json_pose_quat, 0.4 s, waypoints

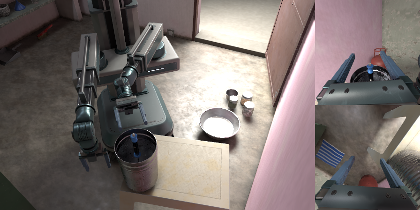R 626 -236 543, 0 0 -100, 10 100 0, 80. L 662 -62 799, 100 0 8, 0 -100 0, 80. Camera 1252 -102 1462, -69 16 -70, 27 96 -5
{"right": {"position": [0.626, -0.236, 0.543], "rotation": [0.001, 0.049, 0.999, 0.000], "gripper": 0.080}, "left": {"position": [0.662, -0.062, 0.799], "rotation": [0.001, 0.680, 0.000, 0.734], "gripper": 0.080}}

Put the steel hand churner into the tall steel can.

{"right": {"position": [0.626, -0.236, 0.542]}, "left": {"position": [0.643, -0.061, 0.836], "rotation": [0.001, 0.619, -0.001, 0.785]}}
